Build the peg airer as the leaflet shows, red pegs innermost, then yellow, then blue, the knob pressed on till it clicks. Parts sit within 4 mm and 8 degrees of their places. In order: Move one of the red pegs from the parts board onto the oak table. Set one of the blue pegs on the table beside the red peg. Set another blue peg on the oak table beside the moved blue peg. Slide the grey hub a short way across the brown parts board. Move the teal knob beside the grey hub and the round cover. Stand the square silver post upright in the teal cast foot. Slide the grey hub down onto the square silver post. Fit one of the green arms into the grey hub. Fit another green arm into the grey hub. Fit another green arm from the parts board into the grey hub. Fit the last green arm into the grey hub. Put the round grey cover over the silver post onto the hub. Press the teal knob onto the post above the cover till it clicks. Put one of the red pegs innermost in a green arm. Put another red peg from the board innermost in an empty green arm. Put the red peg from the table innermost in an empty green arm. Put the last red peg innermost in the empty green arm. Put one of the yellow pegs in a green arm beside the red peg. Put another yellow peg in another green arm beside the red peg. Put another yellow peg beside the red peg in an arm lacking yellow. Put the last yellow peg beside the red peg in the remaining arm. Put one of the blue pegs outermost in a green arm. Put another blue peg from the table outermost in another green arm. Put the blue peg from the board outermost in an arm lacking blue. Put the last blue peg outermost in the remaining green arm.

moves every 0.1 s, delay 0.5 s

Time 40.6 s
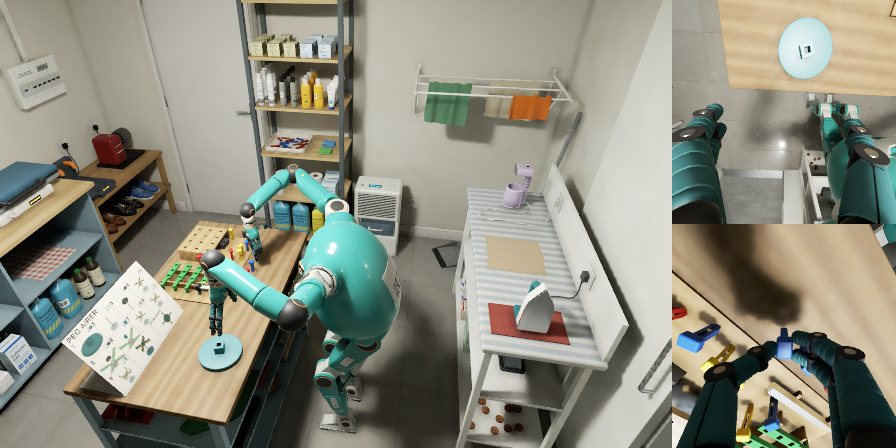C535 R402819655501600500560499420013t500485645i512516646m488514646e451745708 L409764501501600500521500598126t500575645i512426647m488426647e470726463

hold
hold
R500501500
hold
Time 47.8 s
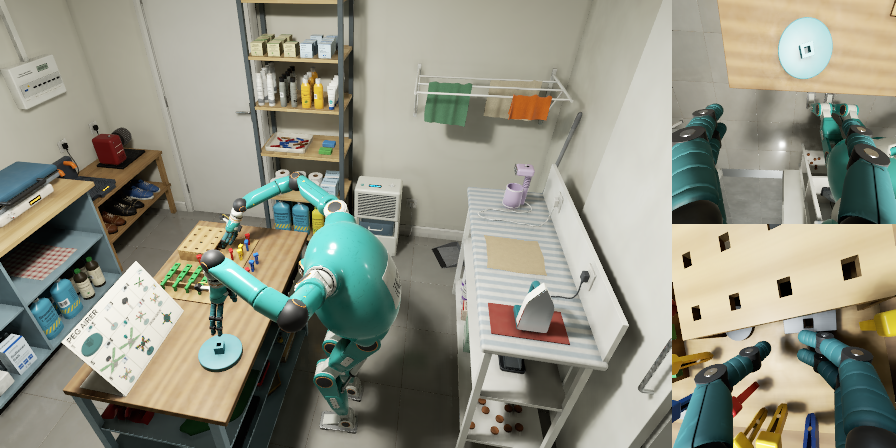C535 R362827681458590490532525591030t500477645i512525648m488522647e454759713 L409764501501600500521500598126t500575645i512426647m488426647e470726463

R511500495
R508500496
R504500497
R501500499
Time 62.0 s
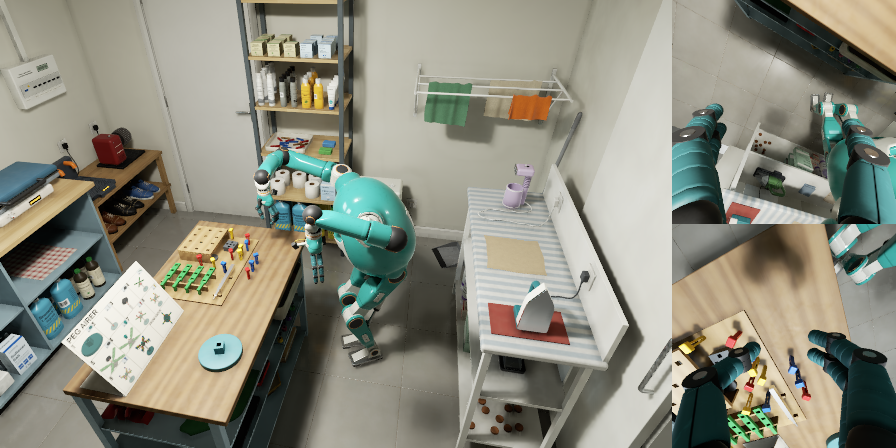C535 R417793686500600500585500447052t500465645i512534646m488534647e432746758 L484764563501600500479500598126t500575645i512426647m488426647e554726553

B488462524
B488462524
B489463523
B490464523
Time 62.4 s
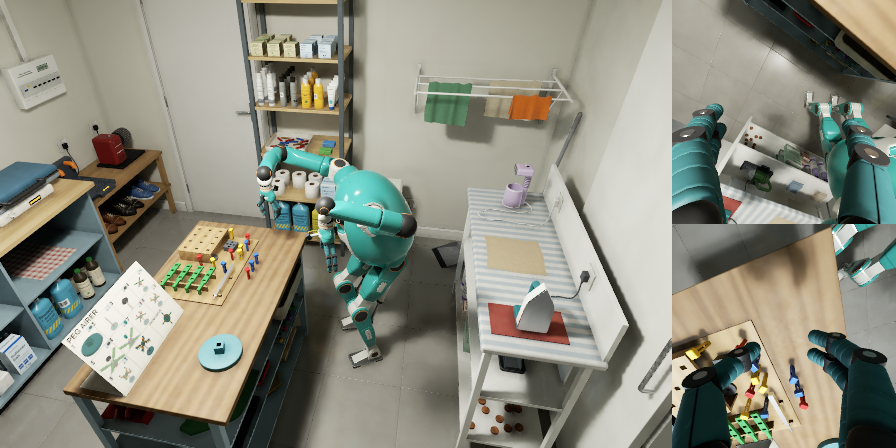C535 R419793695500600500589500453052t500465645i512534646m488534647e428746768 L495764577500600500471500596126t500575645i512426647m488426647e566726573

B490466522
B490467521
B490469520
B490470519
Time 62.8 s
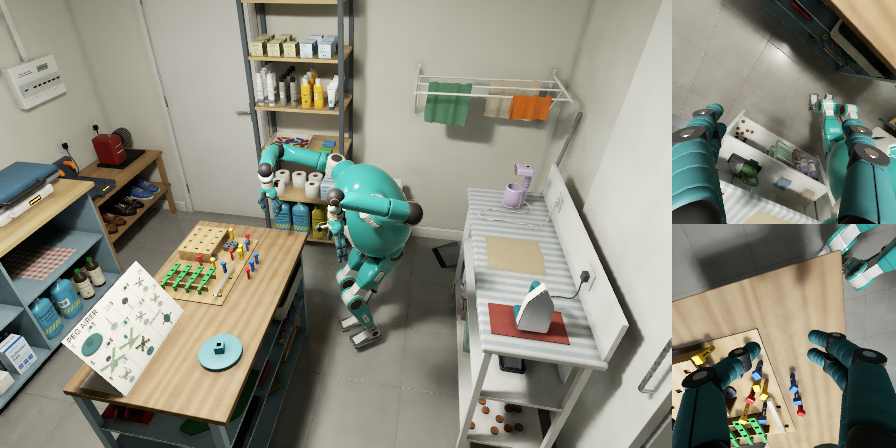C535 R419793703500600500592500460052t500465645i512534646m488534647e423746777 L503764591501600500464500593126t500575645i512426647m488426647e575726593

B491471518
B492473517
B492474517
B493476516
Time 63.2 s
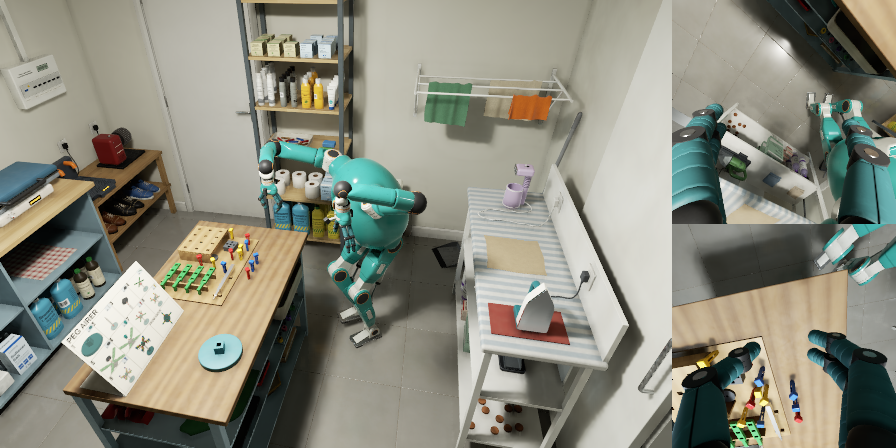C535 R418793711500600500594500466052t500465645i512534646m488534647e418746784 L510764605501600500458500591126t500575645i512426647m488426647e581726611

B493477515
B494479513
B494481512
B495484511
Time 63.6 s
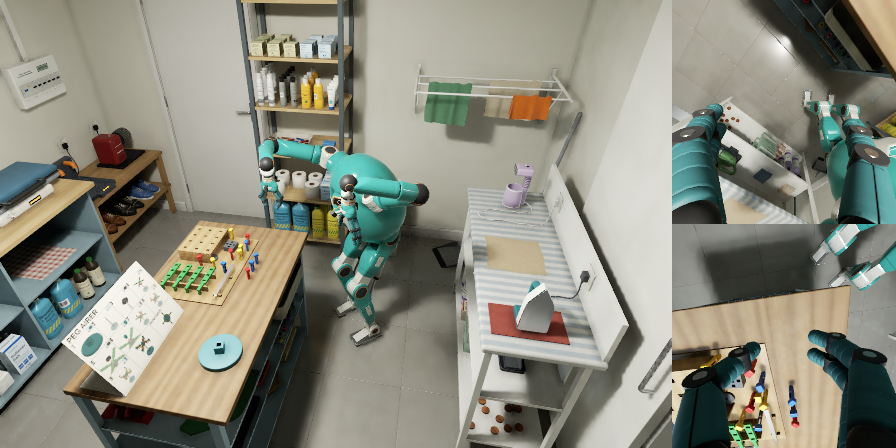C535 R418793717500600500596500472052t500465645i512534646m488534647e413746791 L515764616501600500453500588126t500575645i512426647m488426647e586726627

B495486509
B496487508
B496489507
B497491506
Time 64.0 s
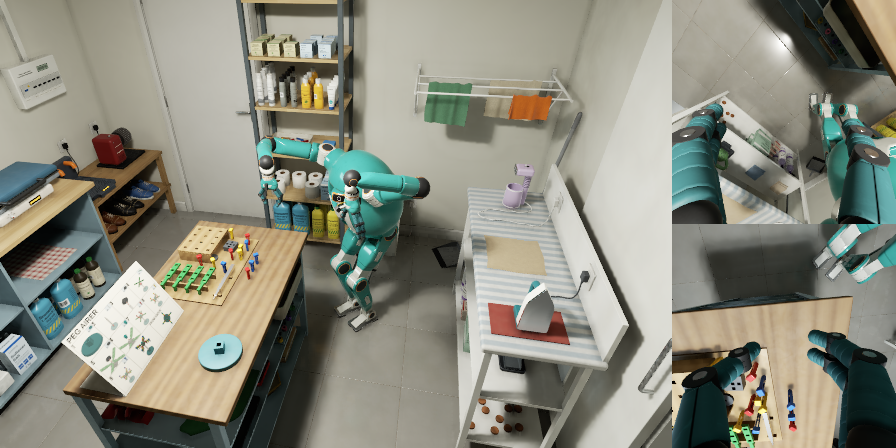C535 R417793722500600500597500476052t500465645i512534646m488534647e409746795 L519764626501600500449500586126t500575645i512426647m488426647e589726639

B498493504
B499495503
B499497502
hold
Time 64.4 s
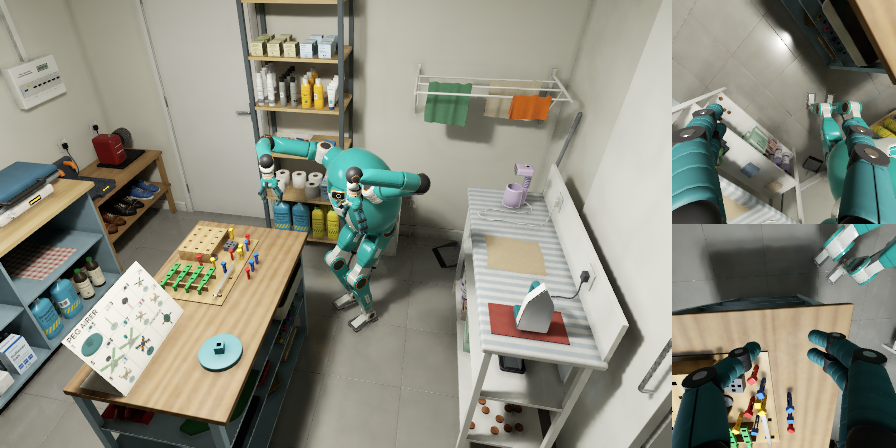C535 R417793725500600500598500479052t500465645i512534646m488534647e406746798 L521764632501600500446500584126t500575645i512426647m488426647e591726647

B500499501
B501497502
B502494504
B502492505
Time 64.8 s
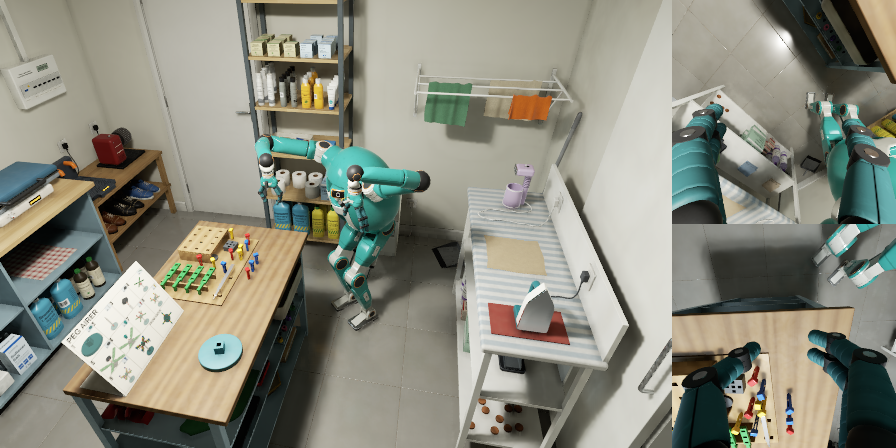C535 R416793727500600500598500480052t500465645i512534646m488534647e405746800 L522764635501600500445500584126t500575645i512426647m488426647e592726651

B502490507
B503488508
B504487510
B504485511
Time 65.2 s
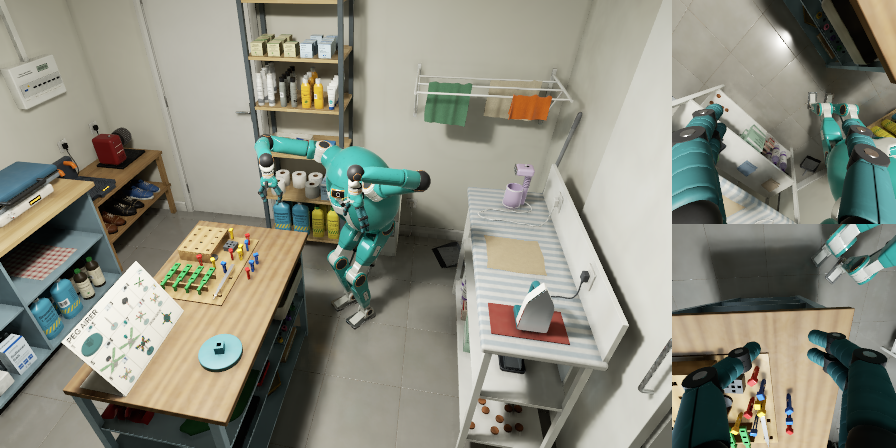C535 R416793727500600500598500480052t500465645i512534646m488534647e404746800 L523764635501600500445500583126t500575645i512426647m488426647e592726652

B504483512
B505480513
B506479515
B506477516
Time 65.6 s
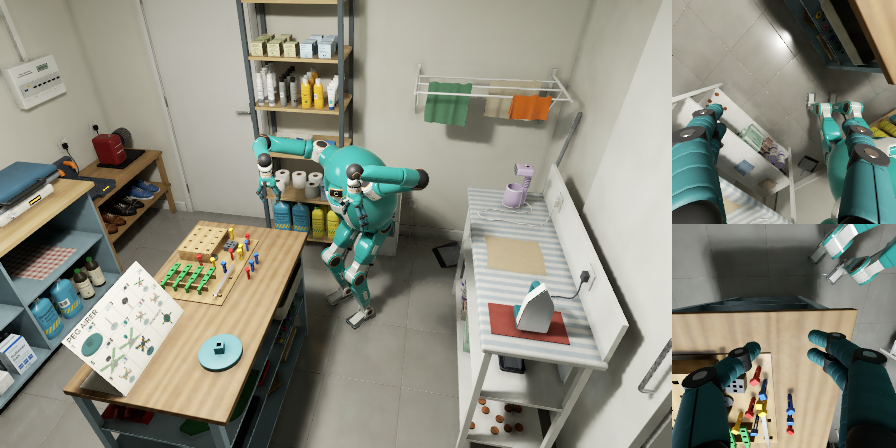C535 R414793727500600500598500482052t500465645i512534646m488534647e401746800 L522764638501600500443500582126t500575645i512426647m488426647e591726656

B506476517
B507474518
B507473520
B508471521
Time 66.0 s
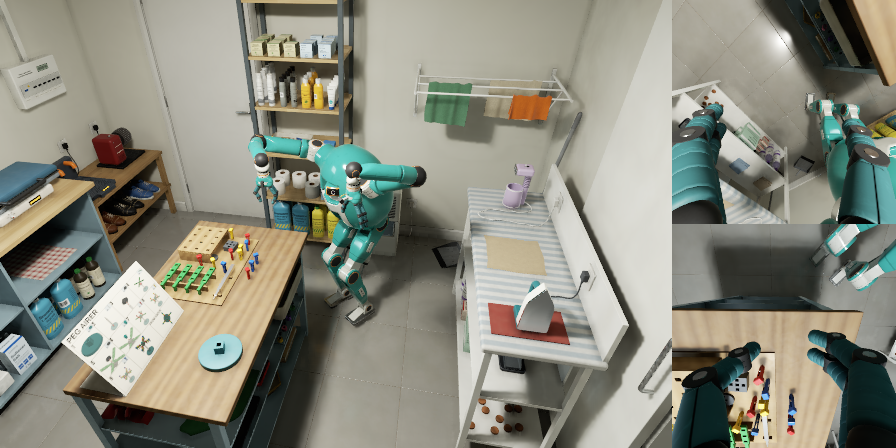C535 R410793728500600500599500486052t500465645i512534646m488534647e394746801 L521764643500600500440500580126t500575645i512426647m488426647e589726664

B508470521
B509468522
B509467523
B509466524
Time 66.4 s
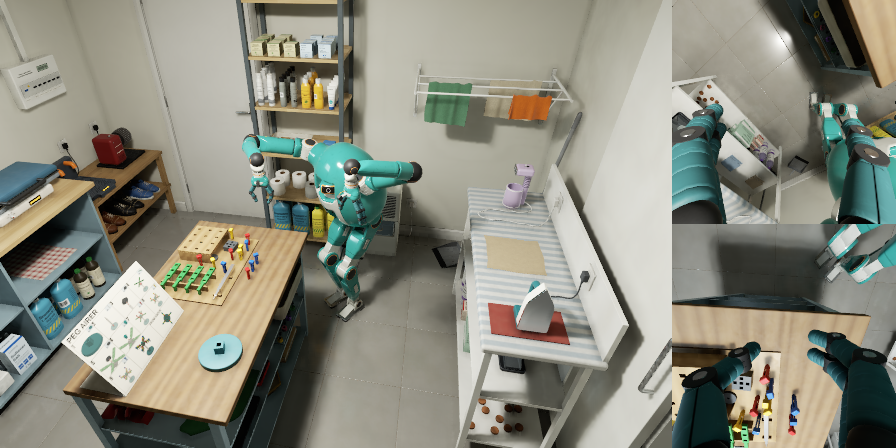C535 R404793729500600500600500491052t500465645i512534646m488534647e384746801 L519764650500600500436500577126t500575645i512426647m488426647e586726674

B509465525
B510464526
B510463526
B511462527
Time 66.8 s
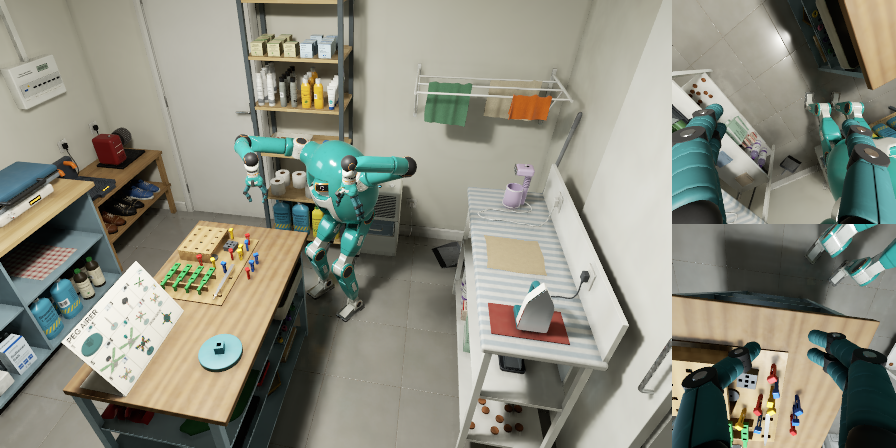C535 R396793730500600500600500497052t500465645i512534646m488534647e372746800 L516764658500600500432500573126t500575645i512426647m488426647e582726686

B511461527
B511460528
B511460528
B511460528
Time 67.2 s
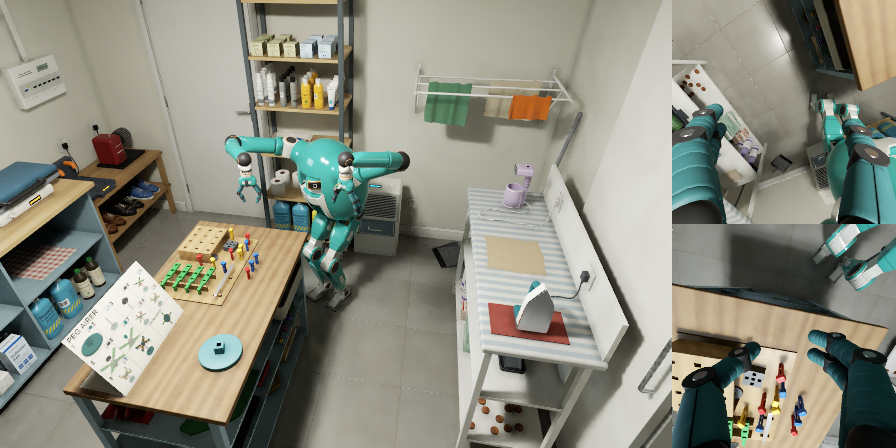C535 R388793730500600500600500505052t500465645i512534646m488534647e358746798 L513764668500600500426500568126t500575645i512426647m488426647e576726701

B511459529
B511459529
B511459529
B512460529
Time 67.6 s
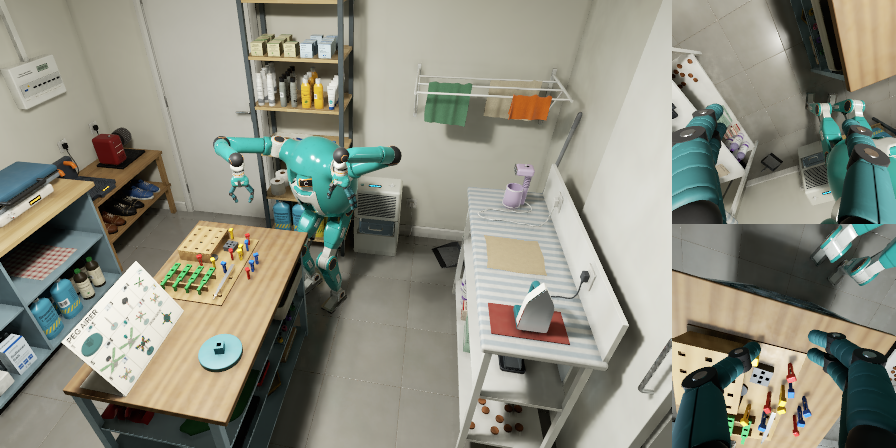C535 R378793730500600500599500513052t500465645i512534646m488534647e343746795 L508764677500600500421500561126t500575645i512426647m488426647e568726716

B512460529
B511459529
B511459529
B511460528
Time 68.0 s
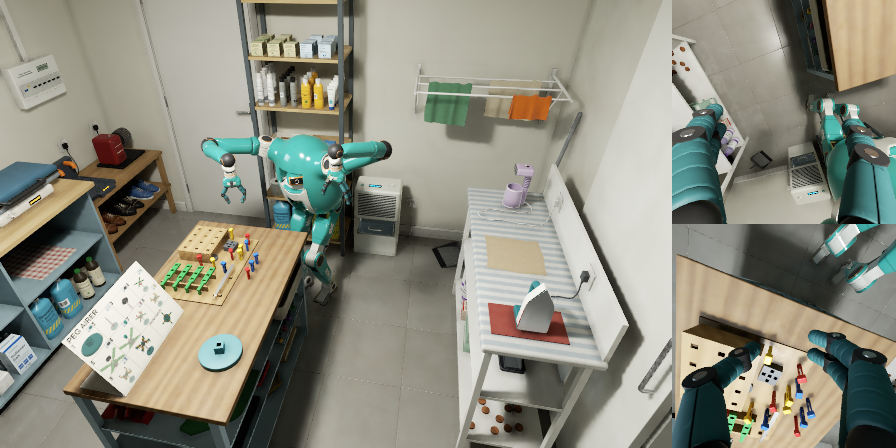C535 R367793728500600500598500522052t500465645i512534646m488534647e327746791 L501764688500600500416500554126t500575645i512426647m488426647e558726731

B511460528
B511461527
B510462527
B510463526
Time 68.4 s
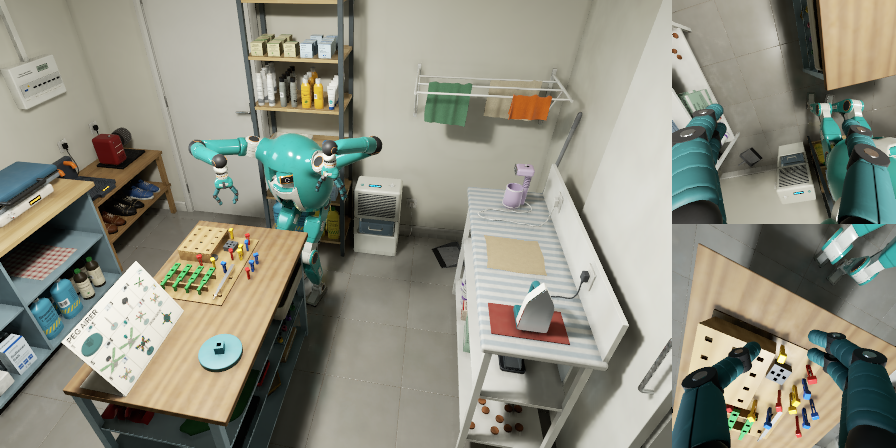C535 R358793726500600500595500530052t500465645i512534646m488534647e312746784 L495764697500600501412500547126t500575645i512426647m488426647e547726745

B510463526
B510464525
B510466525
B509467524
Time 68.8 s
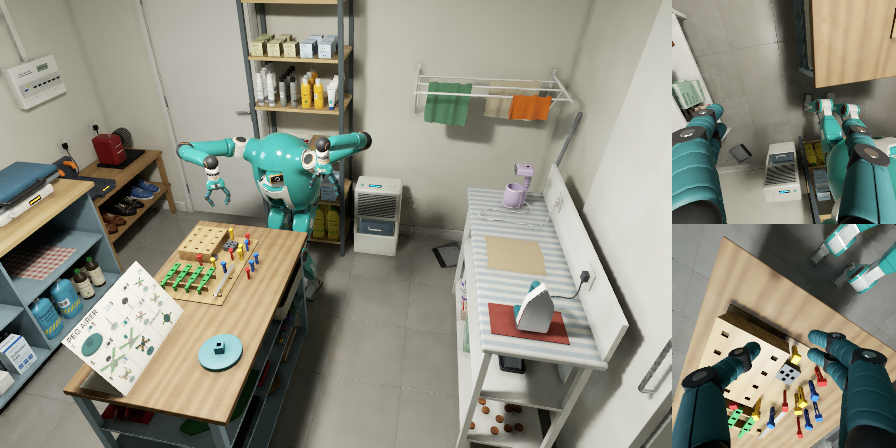C535 R348793723500600500593500538052t500465645i512534646m488534647e298746777 L487764706500600500408500539126t500575645i512426647m488426647e535726758

B509468523
B508469522
B508470521
B507472519
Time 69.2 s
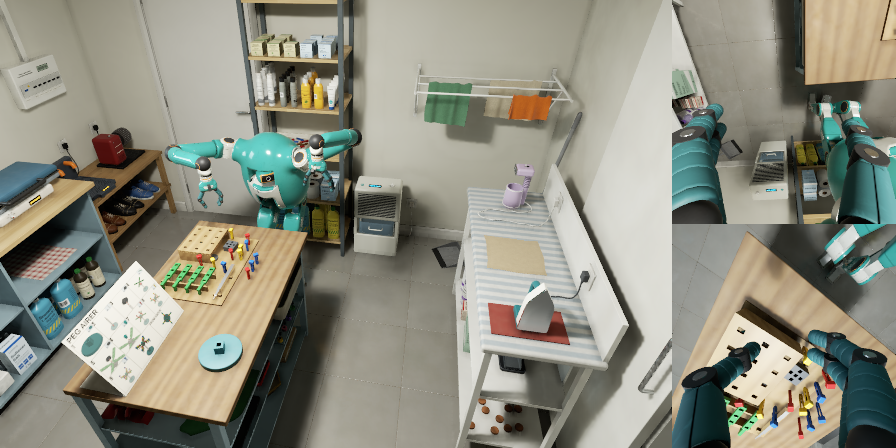C535 R339793720500600500589500545052t500465645i512534646m488534647e285746770 L479764713500600500405500532126t500575645i512426647m488426647e523726769

B507473518
B507475518
B506476517
B506478515
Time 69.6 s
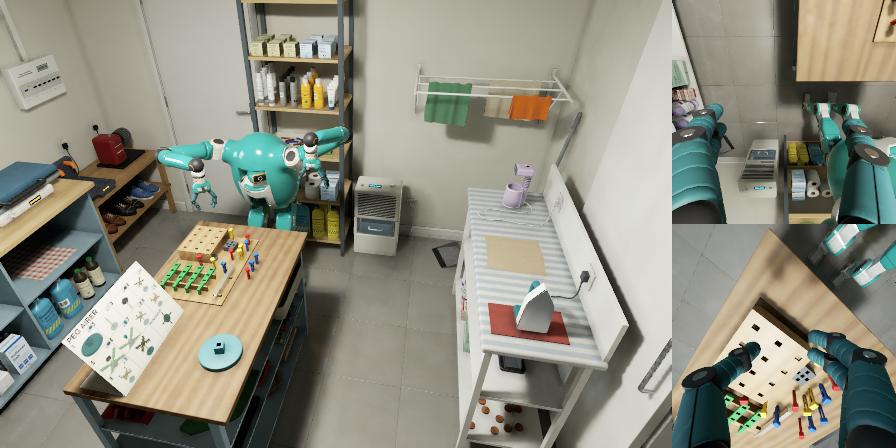C535 R332793716500600500586500551052t500465645i512534646m488534647e274746762 L472764719500600501403500525126t500575645i512426647m488426647e512726778

B505480514
B505482513
B504484512
B504486510
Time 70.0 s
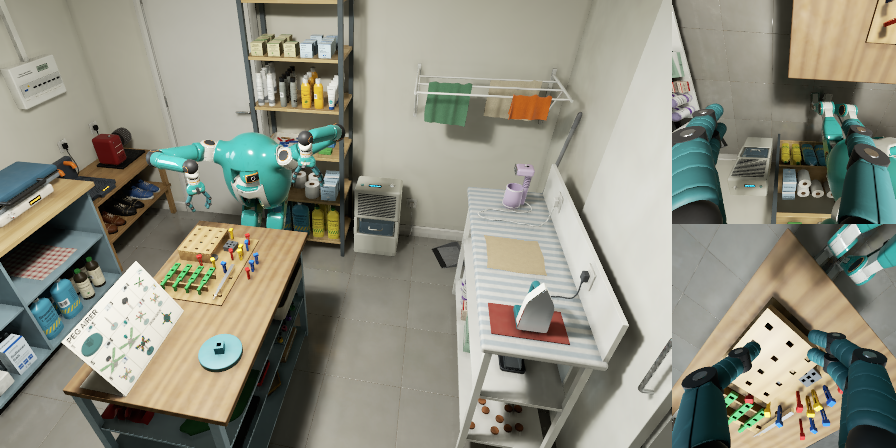C535 R326793713500600500583500556052t500465645i512534646m488534647e266746756 L466764724500600501402500520126t500575645i512426647m488426647e503726785

B503488509
B503489507
B502491506
B501494504
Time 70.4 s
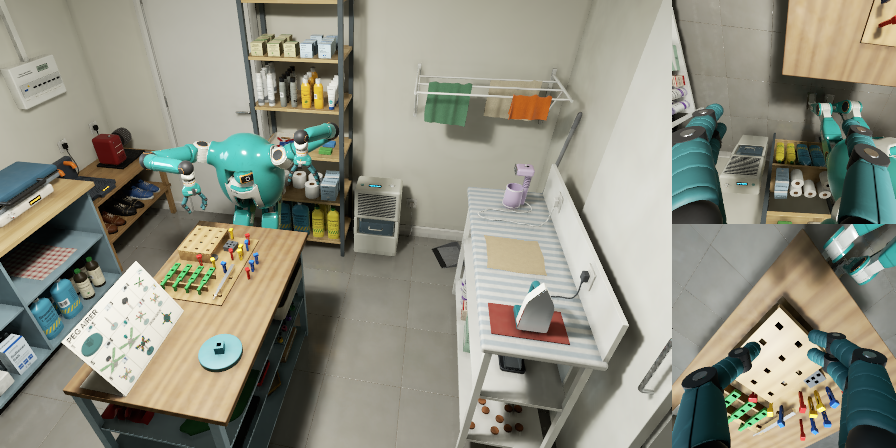C535 R322793710500600500580500559052t500465645i512534646m488534647e260746750 L461764727500600501401500515126t500575645i512426647m488426647e495726790

B501496503
hold
hold
hold
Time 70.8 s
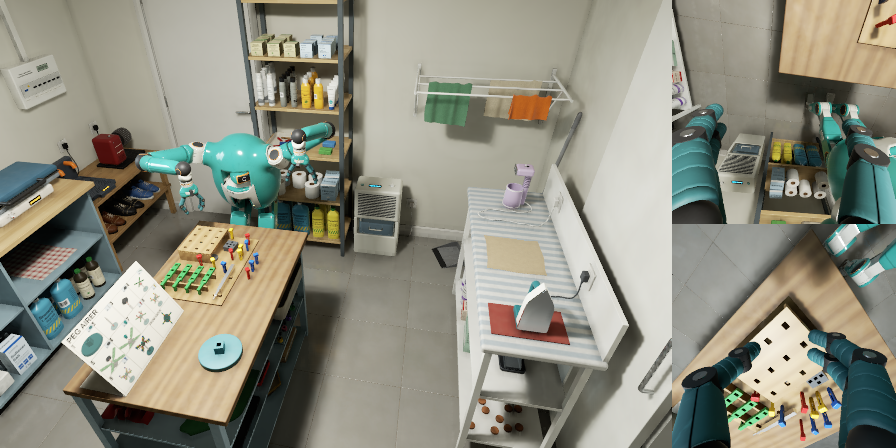C535 R319793708500600500579500562052t500465645i512534646m488534647e256746747 L458764729500600501401500513126t500575645i512426647m488426647e490726792

hold
hold
hold
R496502498507508497500t500503500i500497500m500497500
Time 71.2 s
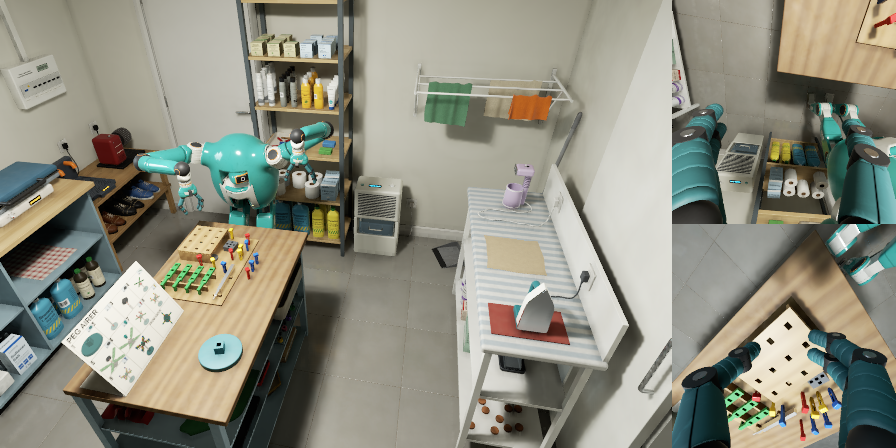C535 R318793707500600500578500562052t500465645i512534646m488534647e255746745 L456764730500600501401500512126t500575645i512426647m488426647e488726793

R491504495514516494500t500504500
R489505494517519493500t500503500
R489505495517519492500t500505499i500496500m500496499
R489506495517518492500t500499500i500499500m500499500
R488506495517518493500t500499500
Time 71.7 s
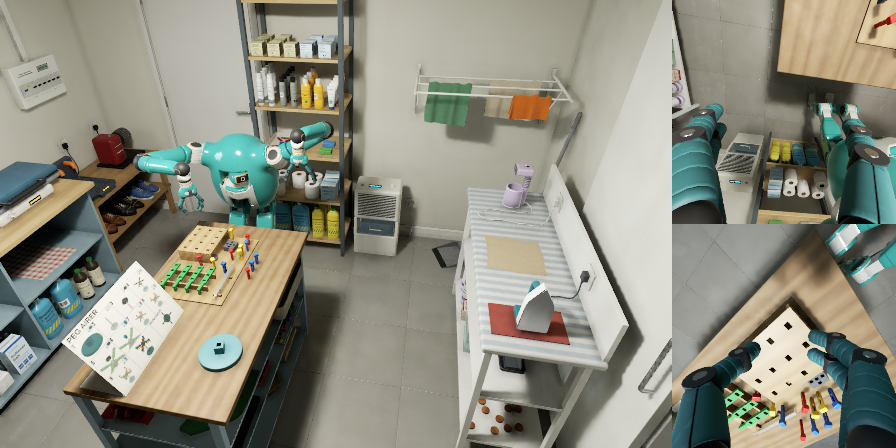C535 R318793707500600500578500562052t500465645i512534646m488534647e255746745 L456764730500600501401500512126t500575645i512426647m488426647e488726793

R489506495518519493500
R489506495517519493500
R489506496517519493500
R489506496517519493500
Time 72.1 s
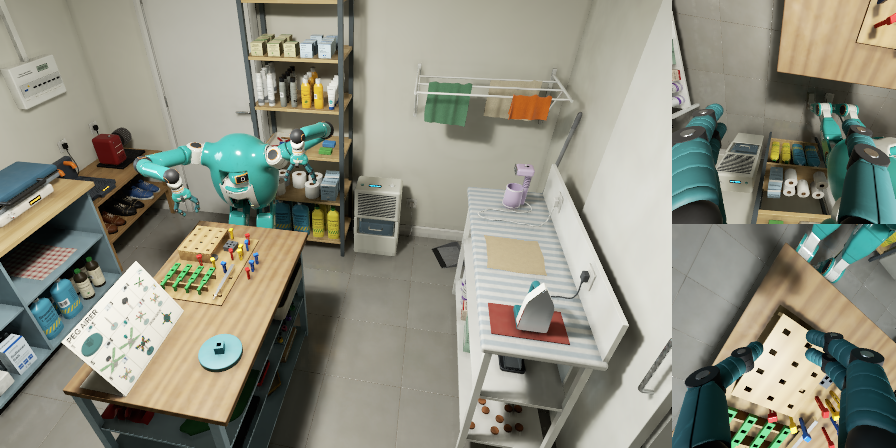C535 R314795706514597521590479538046t500469645i512532646m488531647e254750745 L456764729500600501401500512126t500575645i512426647m488426647e488726793

R489506496517519492500
R489506496517518492500
R489506496517518493500
R489506496517519493500
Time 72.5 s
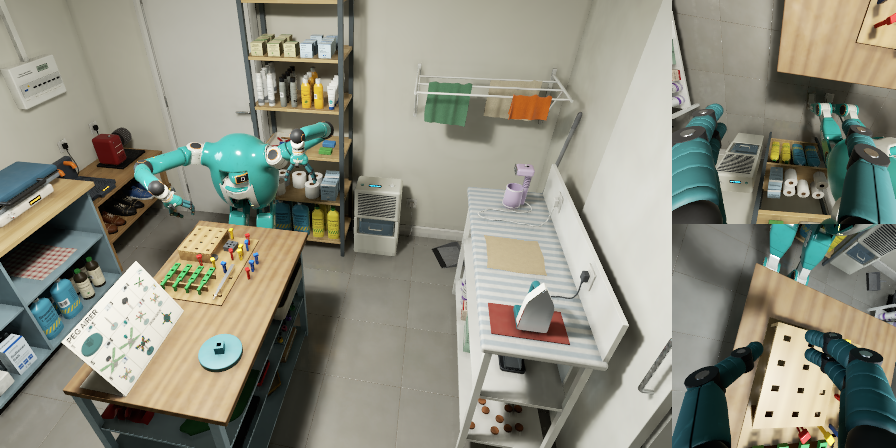C535 R310797704533586538593463505046t500468645i512531646m488531647e252755745 L457764730500600501401500512126t500575645i512426647m488426647e488726793

R489506497517519493500
R489506497517519493500
R489506497517519492500
R489507497517519492500
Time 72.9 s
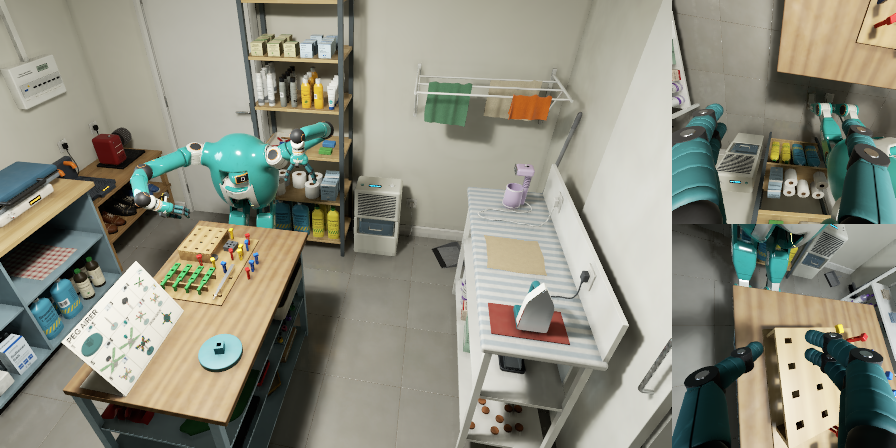C535 R306799703554570546584455469046t500468645i512531646m488531647e250762746 L456764730500600501401500512126t500575645i512426647m488426647e488726793

R491510497517518493500
R494514497517519493500
R499521497517519492500
R503528498517519492500
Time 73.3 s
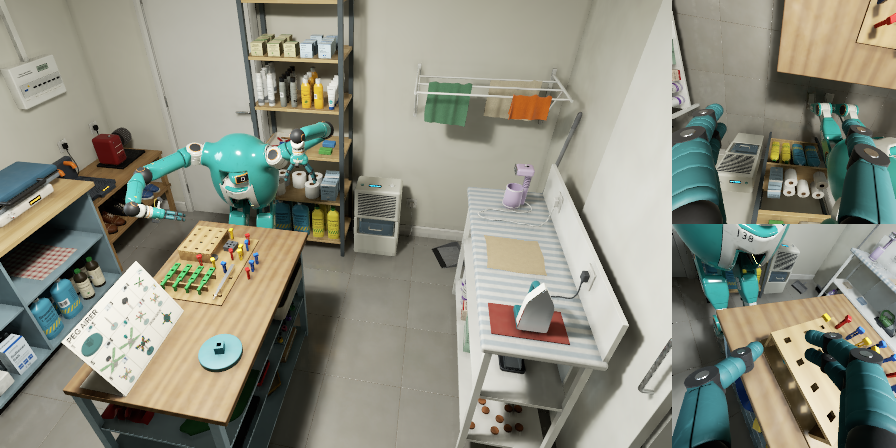C535 R301801701574551544566459437046t500468645i512531646m488531647e247768749 L456764730500600501401500512126t500575645i512426647m488426647e488726793

R506535498518519492500
R507538498517518493500
R506540498512513495500
R504539499507508497500
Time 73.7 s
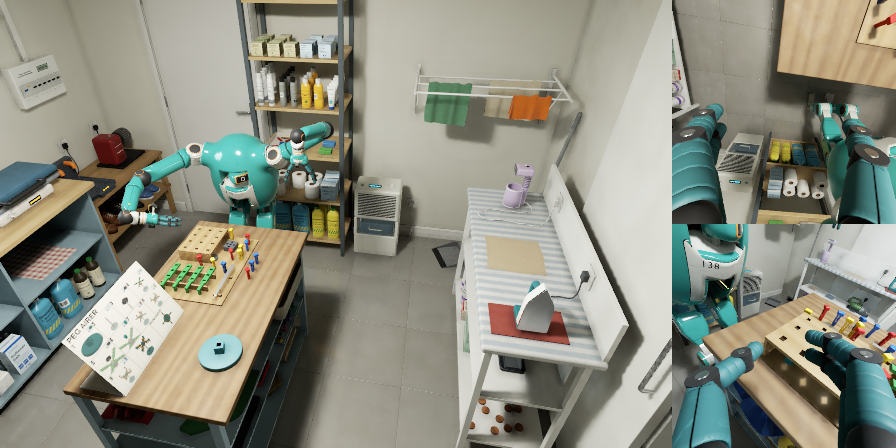C535 R298805699590532531540472413046t500468645i512531646m488531647e242774755 L456764730500600501401500512126t500575645i512426647m488426647e488726793

R502526500503504499500
R501509500501502500500
R500501500
hold
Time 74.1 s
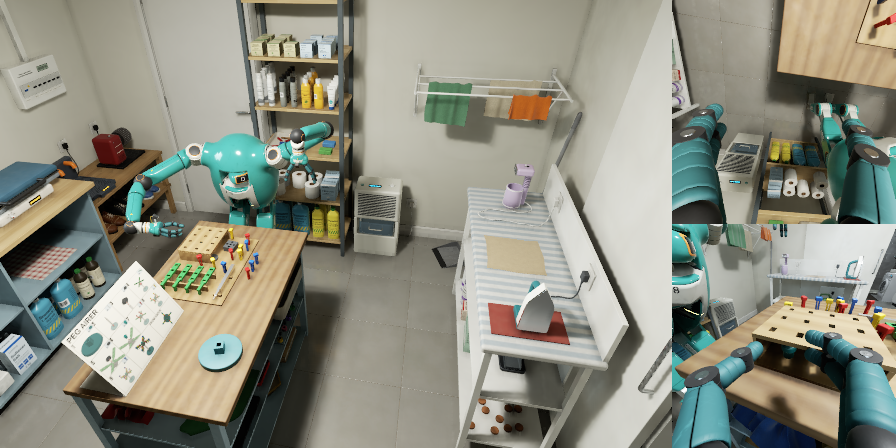C535 R300819698598515511512494401046t500468645i512531646m488531647e238785761 L456764730500600501401500512126t500575645i512426647m488426647e488726793

hold
hold
hold
R505503500
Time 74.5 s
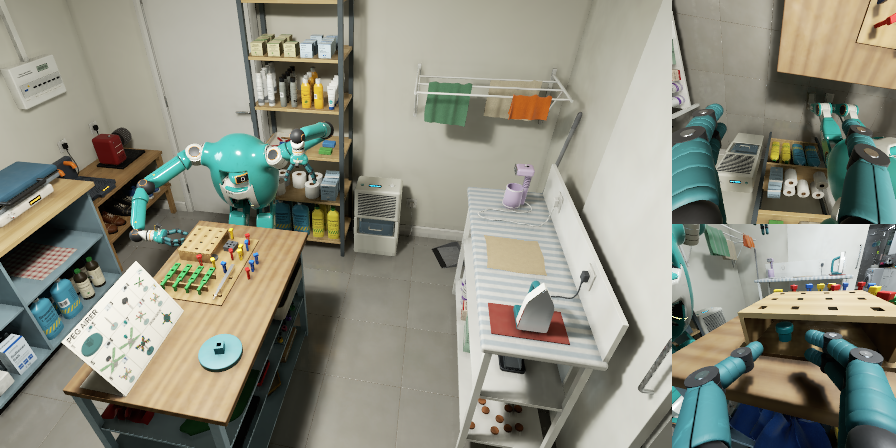C535 R301829697599511504504500400046t500468645i512531646m488531647e240791762 L456764729500600501401500512126t500575645i512426647m488426647e488726793

R511506500
R517507501
R521505501
R522503502
R521501501
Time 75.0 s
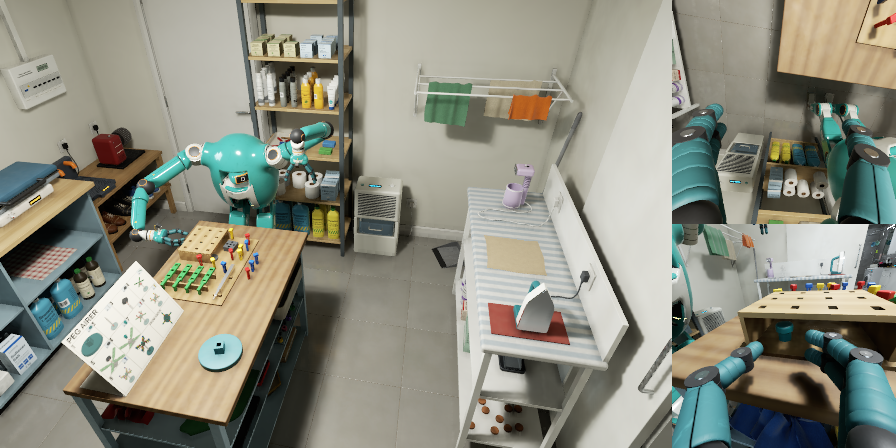C535 R301830697599512504504500400046t500468645i512531646m488531647e240791763 L456764730500600501401500512126t500575645i512426647m488426647e488726793

R519501501
R517501501
R514501501
R511500500
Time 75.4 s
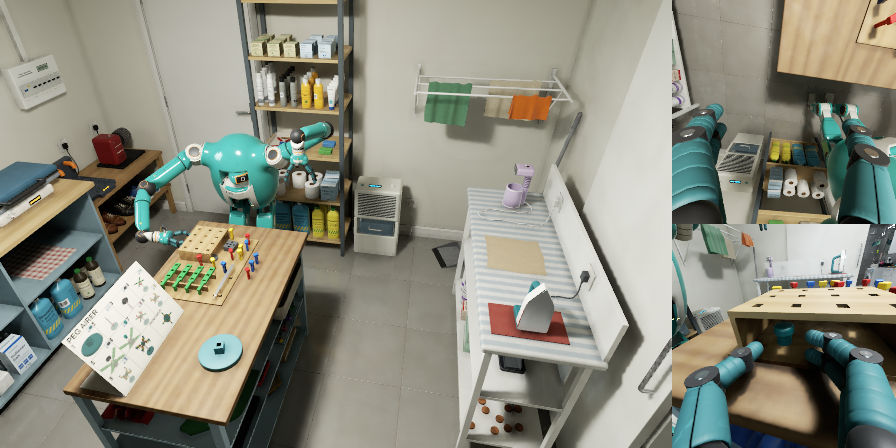C535 R309832697599511504504500400046t500468645i512531646m488531647e241793762 L456764730500600501401500512126t500575645i512426647m488426647e488726793

R508500500
R505500501
R502501500
hold
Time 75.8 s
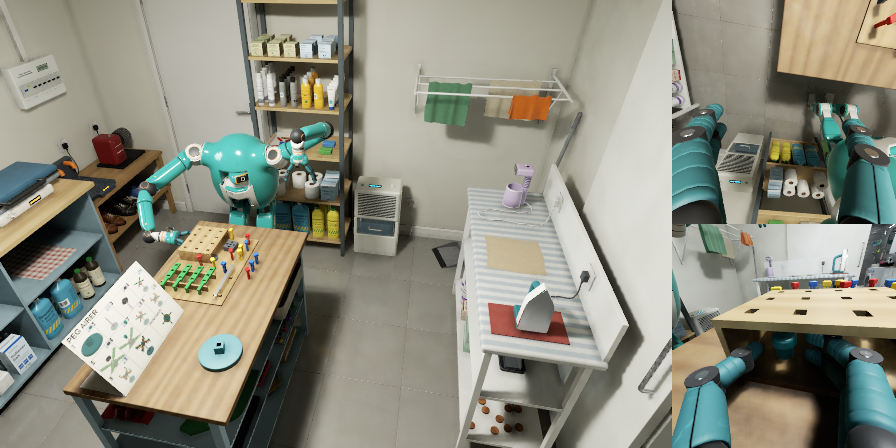C535 R317833698599511504504500400046t500468645i512531646m488531647e242794761 L456764730500600501401500512126t500575645i512426647m488426647e488726793

R500500500
hold
hold
hold
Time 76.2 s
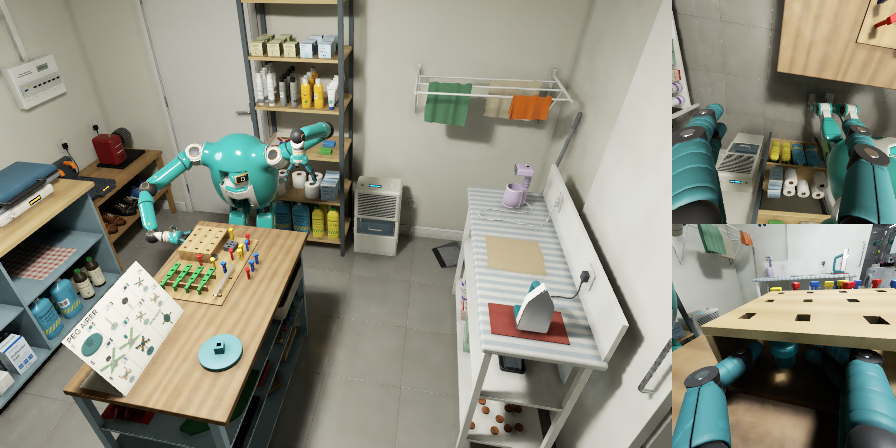C535 R320833698599511504504500400046t500468645i512531646m488531647e243794760 L456764730500600501401500512126t500575645i512426647m488426647e488726793

Rt500508500i500492500m500491500
Rt500512500i500488500m500488500
Rt500512500i500488500m500487500
Rt500501500i500499500m500498500
Rt500505499i500496499m500495499
Rt500508497i500494498m500494498
hold
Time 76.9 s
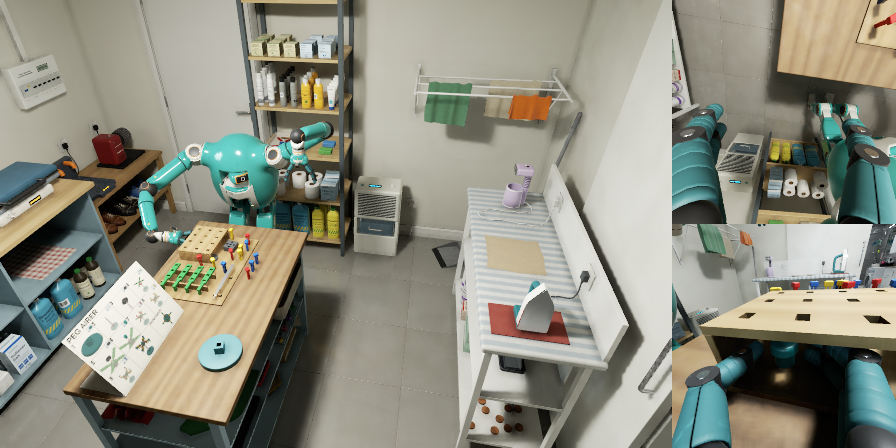C535 R320833698599512504504500400039t500471645i512528647m488528647e243794760 L456764730500600501401500512126t500575645i512426647m488426647e488726793

Ri500494499m500494498
Rm500494498
Rt500507498i500494498
hold
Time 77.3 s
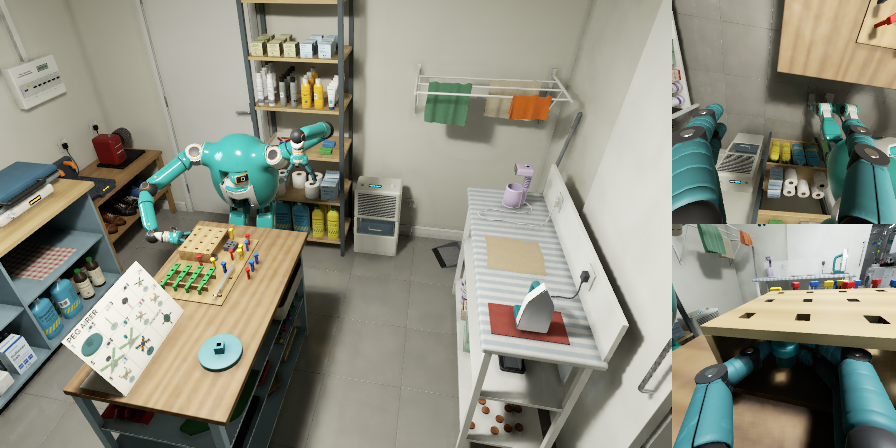C535 R320833698599511504504500400025t500478645i512521646m488520647e243794760 L456764730500600501401500512126t500575645i512426647m488426647e488726793

Ri500494498
Rt500508498m500493498
hold
R499500500i500494498
R497500500t500509497i500493498
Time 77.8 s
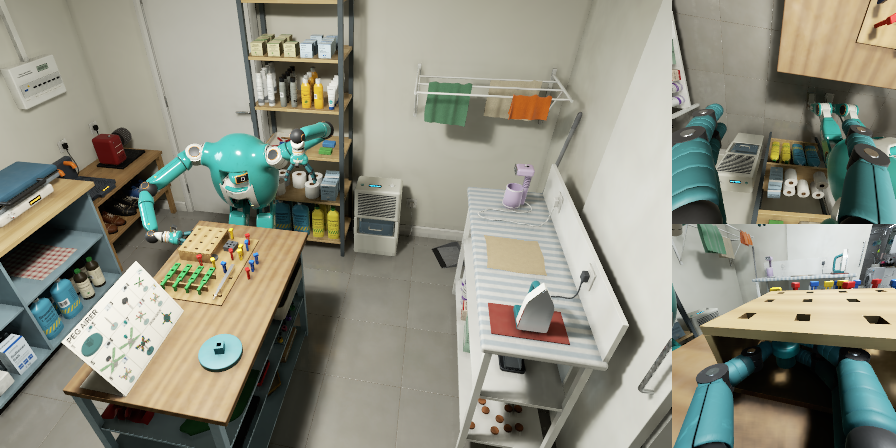C535 R320833698599511504504500400023t500479645i512520646m488519646e243794760 L456764730500600501401500512126t500575645i512426647m488426647e488726793

R494499499
R491499499
R488499499m500493498
R486499500t500509497m500492498
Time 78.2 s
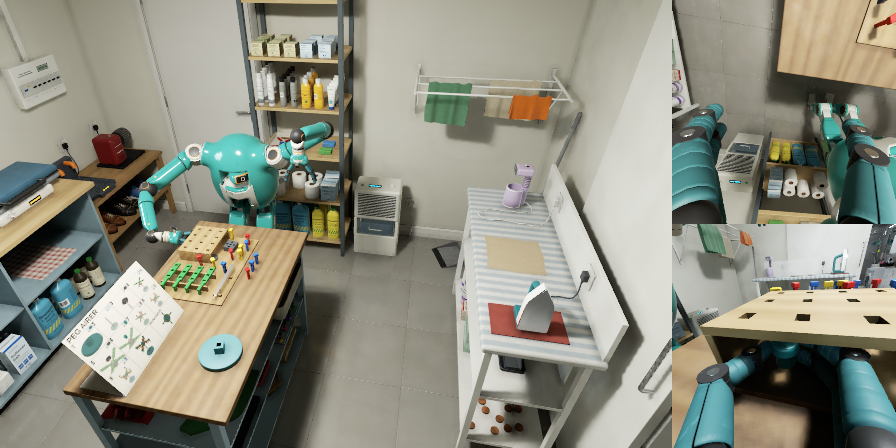C535 R320833698599511504504500400023t500479645i512520646m488519646e243794760 L456764730500600501401500512126t500575645i512426647m488426647e488726793

R488500499
R495500500
hold
hold
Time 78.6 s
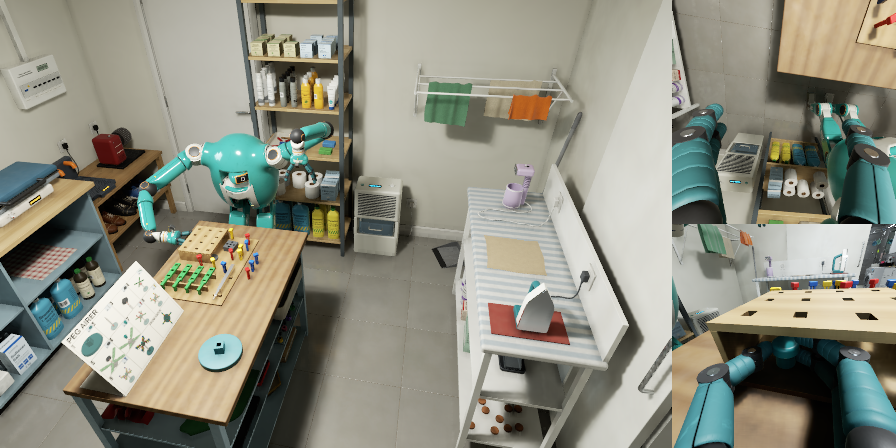C535 R317832698599512504504500400022t500480645i512519646m488519646e242794761 L456764730500600501401500512126t500575645i512426647m488426647e488726793

R500500500
hold
hold
R493499499
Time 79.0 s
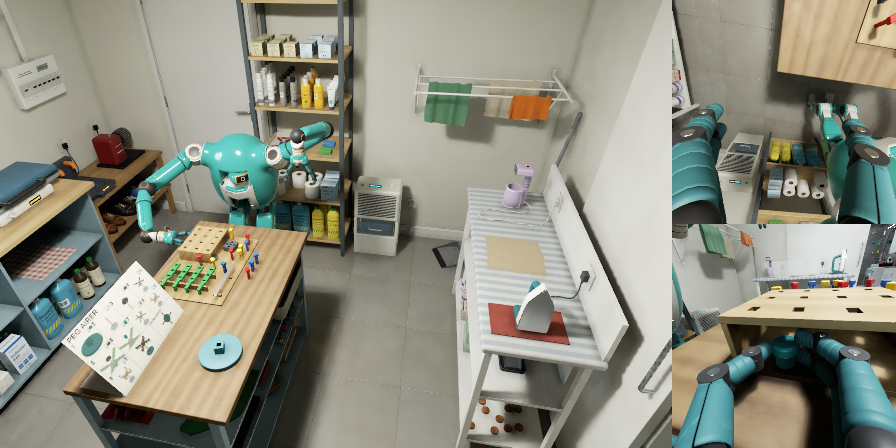C535 R313832698599511504504500400022t500480645i512519646m488519647e242794761 L456764730500600501401500512126t500575645i512426647m488426647e488726793

R486499499
R482499499
R481499499i500495499
R485498499t500507498i500497500m500493498
R491495500
R496480500
R499464499i500496499
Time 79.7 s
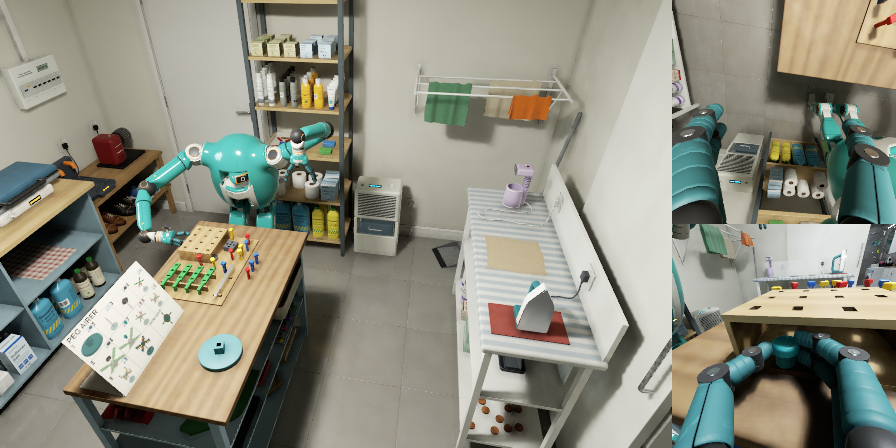C535 R310832697599512504504500400021t500480645i512518646m488519647e241793762 L457764730500600501401500512126t500575645i512426647m488426647e488726793

R501456499
R505457498
R518468492500501501500
R532483487500503502500
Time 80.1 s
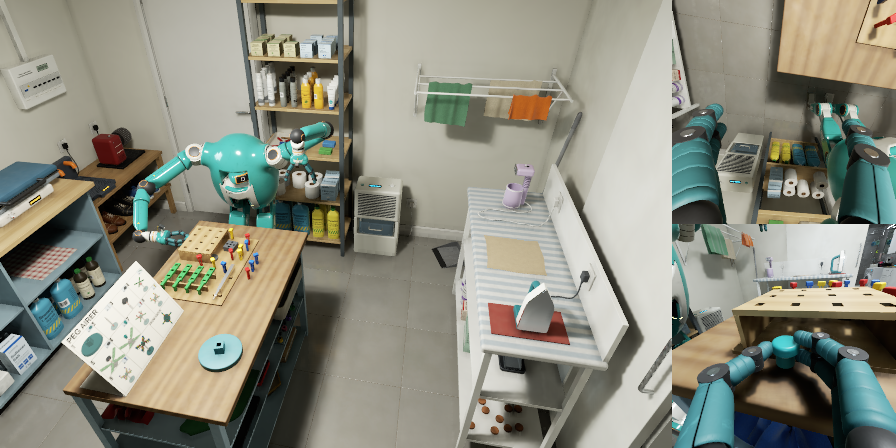C535 R304831697599512504504500400021t500480645i512519646m488519647e240792762 L456764730500600501401500512126t500575645i512426647m488426647e488726793

R540494484500504502500
R541499483500504502500
R542500483500504502500e516495480
R541501483500504502500e517487479
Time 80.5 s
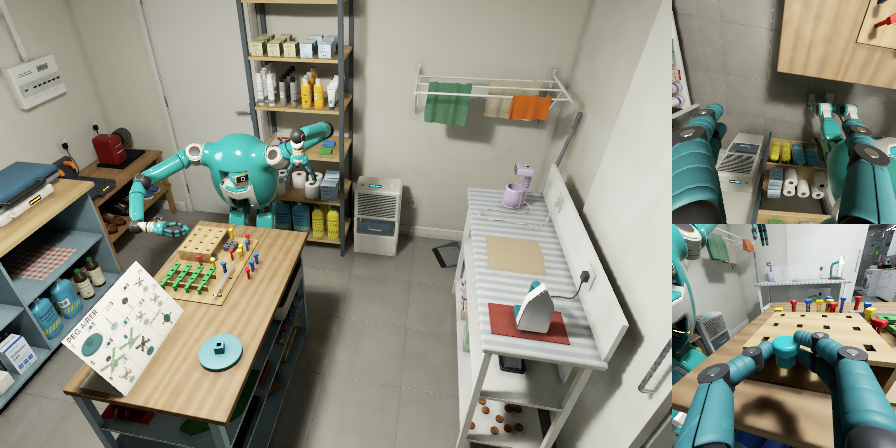C535 R305814697599512504504500400021t500480645i512518646m488519647e236783764 L456764730500600501401500512126t500575645i512426647m488426647e488726793

R540501483500504502500t500509497i500495498m500492497e519485478
R536502485500504503500t500510497i500494498m500491497e519488480
R528502488500503502500t500509497i500495498m500492497e515493486
R519505492500503501500t500510497i500495498m500491497e511500491
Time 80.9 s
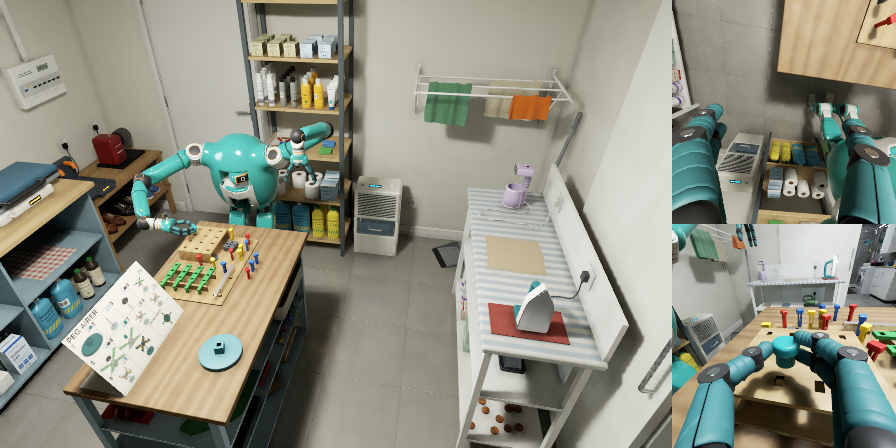C535 R320810690599515499499500400021t500480645i512518646m488519647e239782759 L457764730500600501401500512126t500575645i512426647m488426647e488726793

R511510496500502501500t500507498i500497499m500493498e507505496
R505510498
R501508500
R500503500
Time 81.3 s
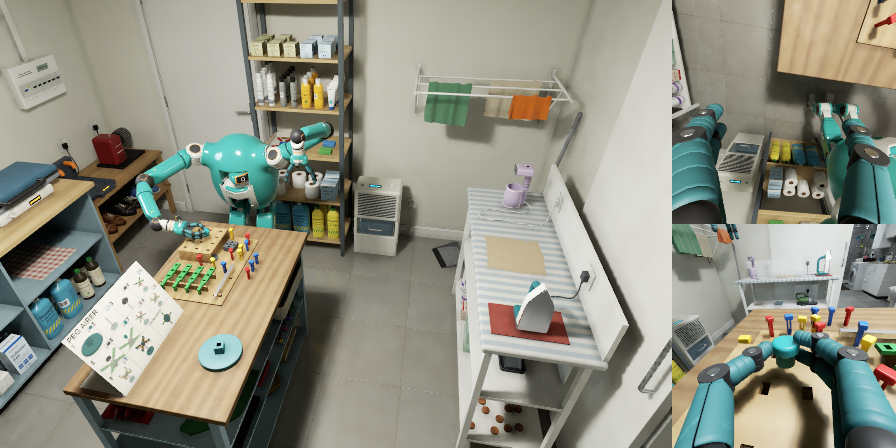C535 R337810683598518494494500400021t500480645i512518646m488519647e248776749 L457764730500600501401500512126t500575645i512426647m488426647e488726793

hold
hold
hold
hold
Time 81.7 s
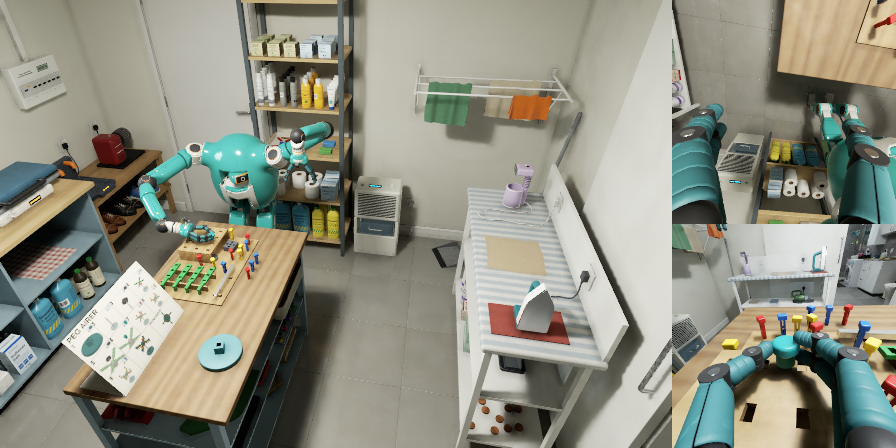C535 R343813680598519492491500400021t500480645i512518646m488519647e251778746 L456764730500600501401500512126t500575645i512426647m488426647e488726793

hold
R500503500
R500506501
R500507501
R500505500
R500504500
R500504501
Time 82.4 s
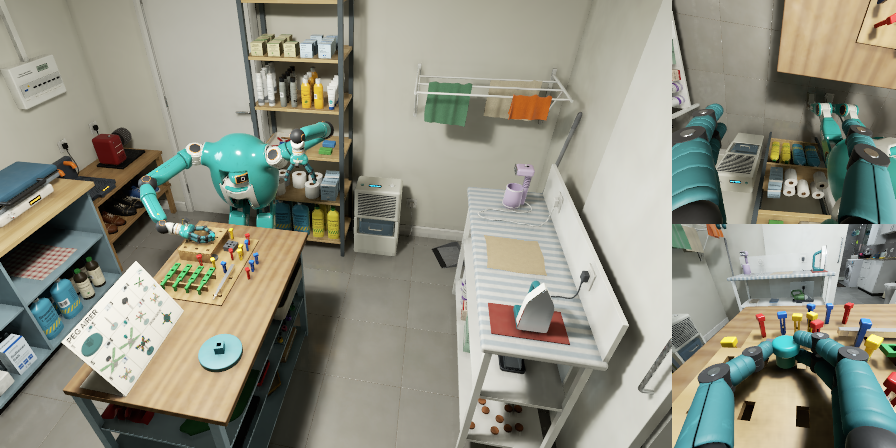C535 R343814680598519491491500400021t500480645i512518646m488519647e251778746 L456764730500600501401500512126t500575645i512426647m488426647e488726793

Rt500508497i500496499m500492497
Rt500509497i500495499m500491497
Rt500510496
Rm500490497
